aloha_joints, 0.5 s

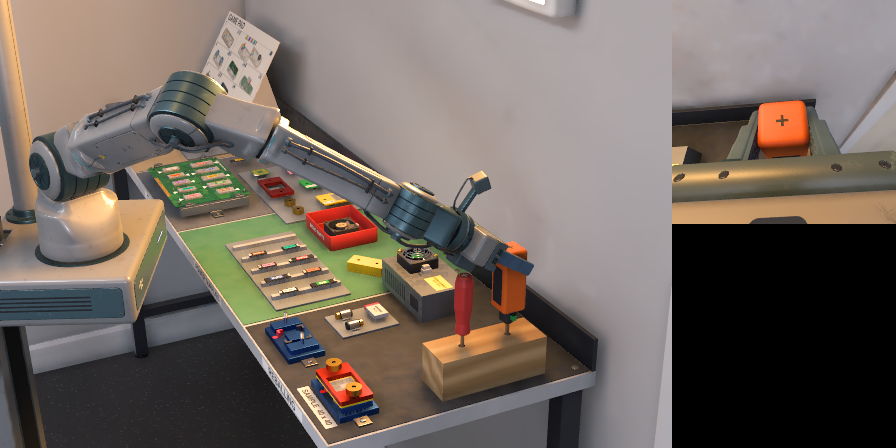R joints 47 61 41 75 34 20 91, 800 -188 200, 76 34 -55, 40 -92 0, 42. Torso joints 586. Base. Camera 556 -1690 943, -2 91 -41, 100 1 -3
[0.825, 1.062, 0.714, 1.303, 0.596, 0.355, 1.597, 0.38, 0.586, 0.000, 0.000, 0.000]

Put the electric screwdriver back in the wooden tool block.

[0.823, 1.063, 0.714, 1.302, 0.597, 0.354, 1.597, 0.75, 0.586, 0.000, 0.000, 0.000]
